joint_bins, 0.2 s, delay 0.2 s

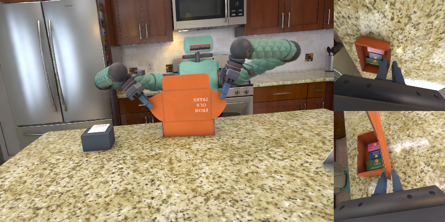R joints 103 45 -91 79 130 -77 -57, 906 -222 1070, -2 64 -77, 100 1 -1, 15. L joints 114 32 -104 78 -54 78 -47, 905 98 1097, -1 -38 -93, 100 1 -1, 15. Torso joints 517. Base. Camera 1951 -3 1307, -96 -14 -24, -12 99 -8

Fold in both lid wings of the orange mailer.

127 128 129 128 128 129 127 0 128 128 128 127 128 128 128 1 128 128 128 128
